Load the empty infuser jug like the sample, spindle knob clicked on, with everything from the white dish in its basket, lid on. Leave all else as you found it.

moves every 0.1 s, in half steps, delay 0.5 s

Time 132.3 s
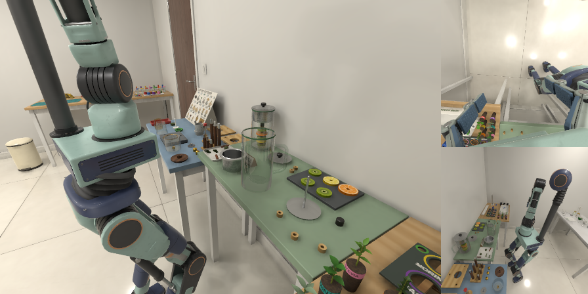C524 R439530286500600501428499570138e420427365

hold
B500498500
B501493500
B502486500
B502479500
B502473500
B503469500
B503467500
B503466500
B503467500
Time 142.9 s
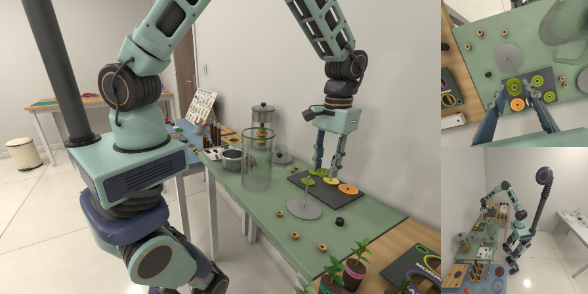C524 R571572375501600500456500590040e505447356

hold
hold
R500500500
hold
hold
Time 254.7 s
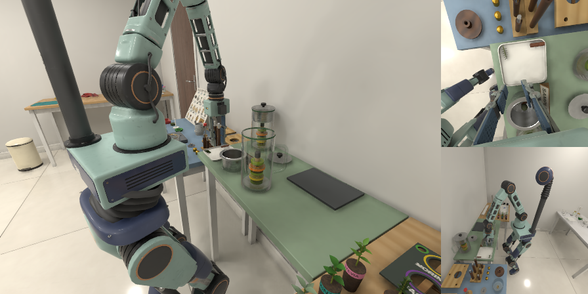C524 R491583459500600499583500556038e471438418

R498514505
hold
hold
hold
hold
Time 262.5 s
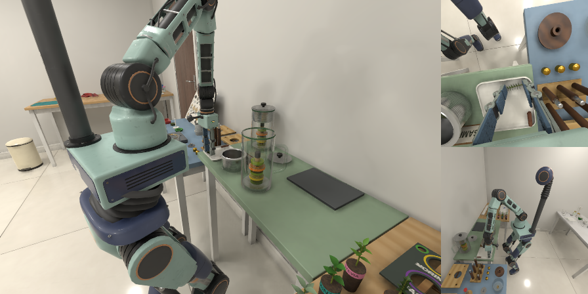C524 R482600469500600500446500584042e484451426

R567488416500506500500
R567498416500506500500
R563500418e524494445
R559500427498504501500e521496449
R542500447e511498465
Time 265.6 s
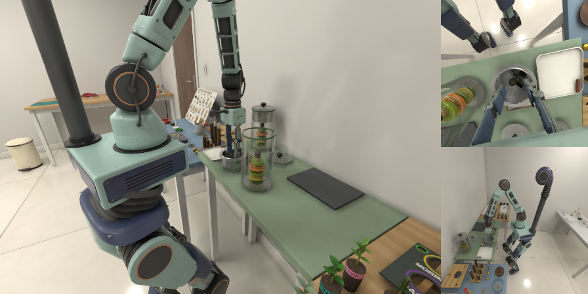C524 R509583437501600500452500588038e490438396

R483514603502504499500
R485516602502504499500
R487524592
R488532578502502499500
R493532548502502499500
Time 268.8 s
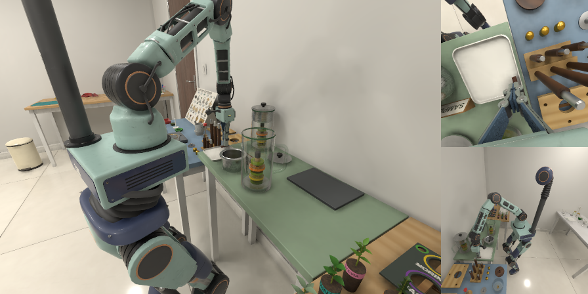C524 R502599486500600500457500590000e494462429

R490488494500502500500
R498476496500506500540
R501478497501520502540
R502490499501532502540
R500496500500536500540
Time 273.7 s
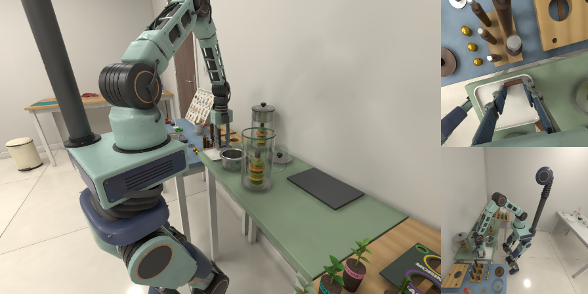C524 R498600482500600500590500544043e478457437

R524458402
R523462400
R522466403
R521474406
R520486416
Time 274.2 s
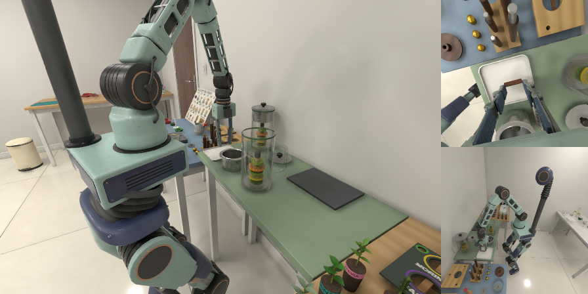C524 R502587465500600501590499544043e478444422

R512504444
R507516474
R503516492
R501506497497500499500
R500500500
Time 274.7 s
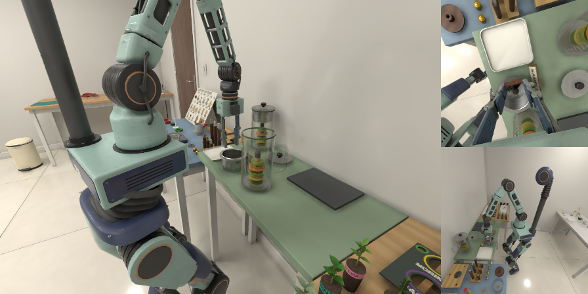C524 R508579440500600501590500544043e477434404

hold
hold
R500518500
R499534498
R499534498
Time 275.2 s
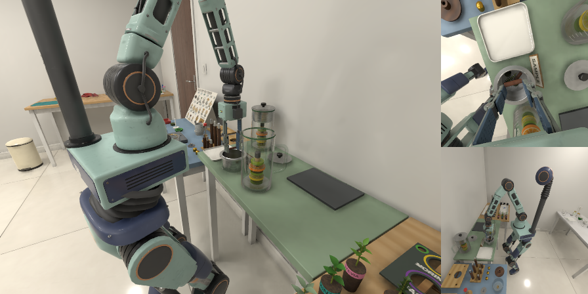C524 R509582436500600500590500544043e479435405

R500520500
R498510501
R498508501500500500506
hold
hold
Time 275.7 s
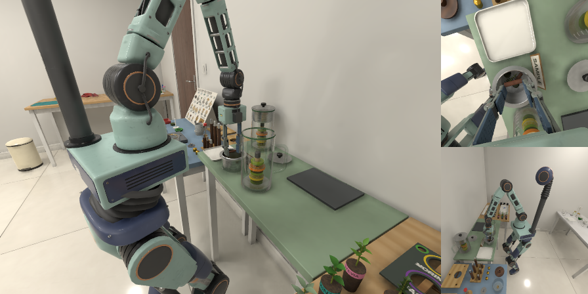C524 R509587436500600500590500544043e482438408

hold
hold
hold
hold
hold
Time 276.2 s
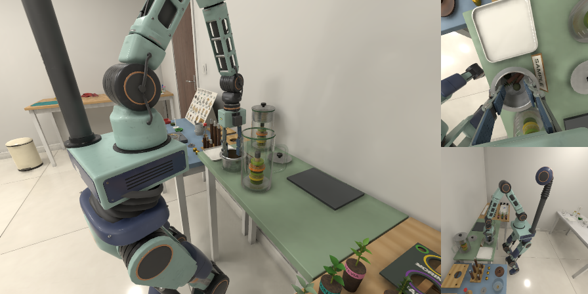C524 R508589436500600500590500544049e483439409

hold
hold
R504484495
R507470492e492482471
R505470493
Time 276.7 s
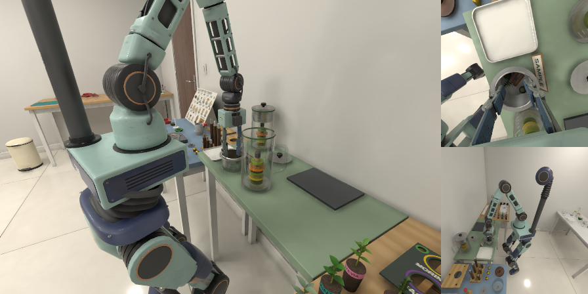C524 R508589436500600500590500544049e483439409

R504480494500500500540
R502488499500500500540
R500490500500500500540
R500494500500500500540
R500498500500500500540
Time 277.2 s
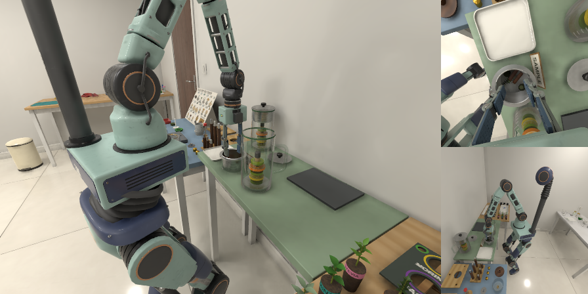C524 R509584435500600500590500544049e481436405

R500500500500500500540
R500500500500500500528
hold
hold
R498520501
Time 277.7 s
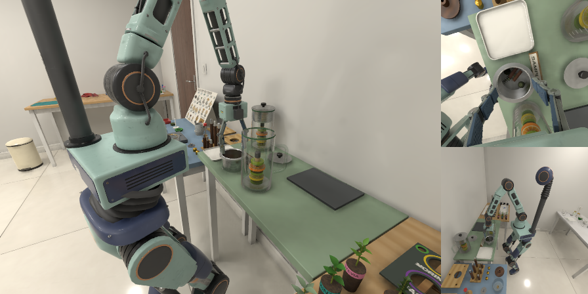C524 R509582435500600500590500544103e480435403

R498538501
R498540501
R498528501
R500516500
hold
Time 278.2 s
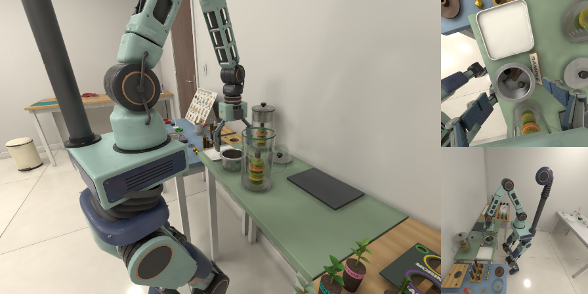C524 R509583435500600500590500544131e481436404

hold
R500500500500500500478
hold
hold
hold
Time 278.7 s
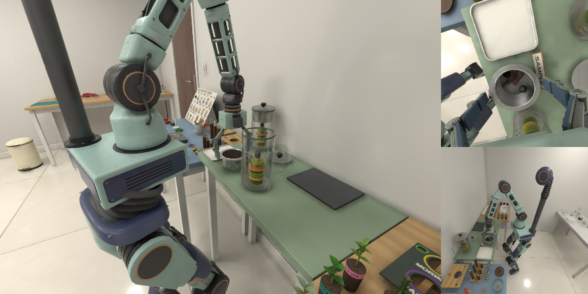C524 R509590435500600500590500544131e485440409

hold
hold
hold
hold
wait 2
R500474500
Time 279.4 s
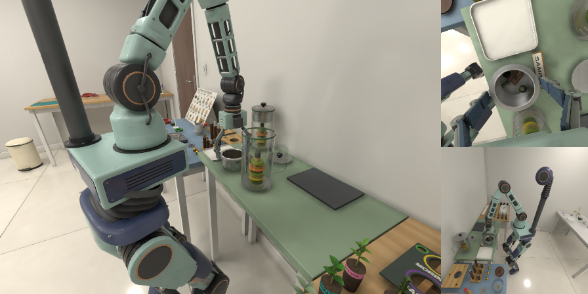C524 R509590435500600500590500544114e485440409

R500444500
R499418498
R499406498
R500398500
R500396500
R500398500
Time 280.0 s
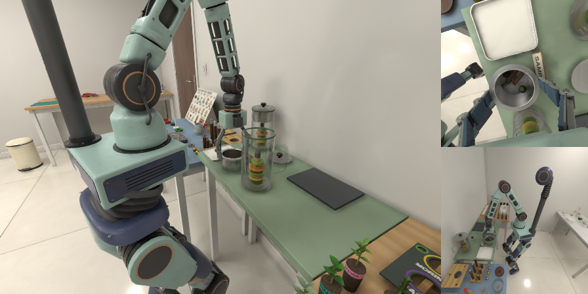C524 R509586435500600500590500544114e481436405

R501398497
R503400496
R507404487
R520430460
R535458433
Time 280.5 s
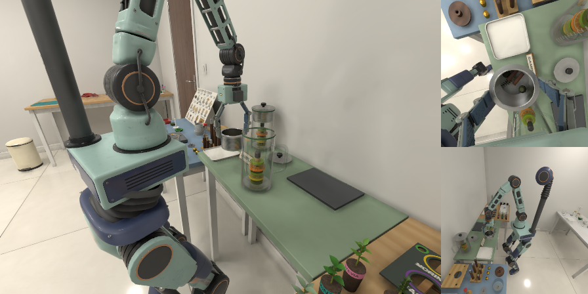C524 R509560435500600500590500544114e464426390

R546480415
R548494410
R547502408
R545502409
R544502415
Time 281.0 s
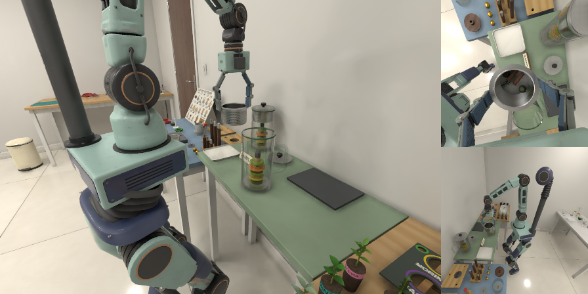C524 R512537429500600500590500544114e452423380

R538500426
R526500446
R517500467
R508500485
hold
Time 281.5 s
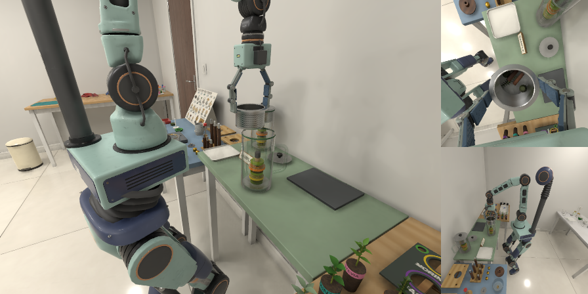C524 R524536405499600501590500544114e453423377

R500500500
hold
hold
R497504524
R493510544
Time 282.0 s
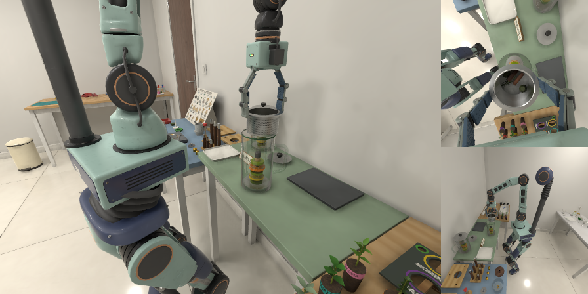C524 R529536394500600500590500544114e455423377

R492514542
R496516522
R498520510
R499528503
R500550500
R500566500
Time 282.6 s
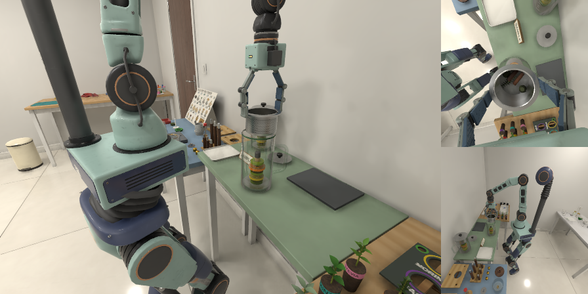C524 R529537400500600500590500544114e456423378

R500556500
R500536500
R500518500
R500508500499500498513
hold
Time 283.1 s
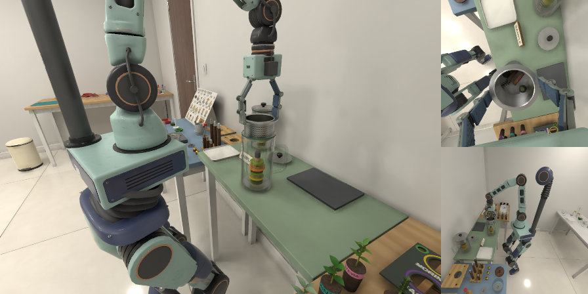C524 R528547402499600500590501544114e463425381

R500502500500500500500
hold
hold
hold
R503474505
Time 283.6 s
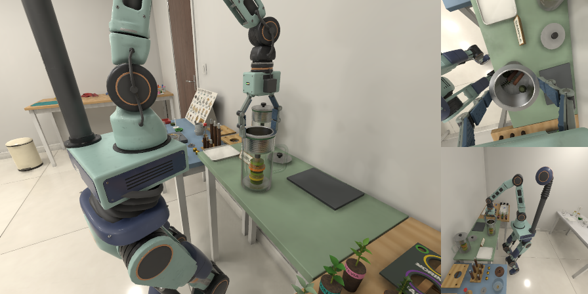C524 R528554402500600500590500544118e466425383

R509450513500498500460
R525444536500490500460
R543462561500484500460
R554488578500480500460
R556508582500478500460e566524536
